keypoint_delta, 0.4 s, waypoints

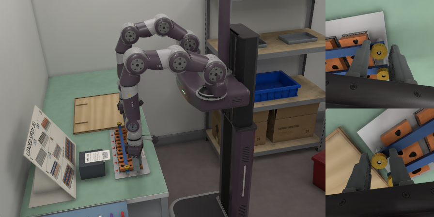R -241 978 1657, 0 100 1, -21 1 -98, 33. L -165 978 1271, 0 100 0, -15 0 -99, 33. Base. Camera 1031, -3 48 88, 100 5 0

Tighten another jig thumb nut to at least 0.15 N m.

R499500501457500488545499509 L501500501547499508453499489 B500500500
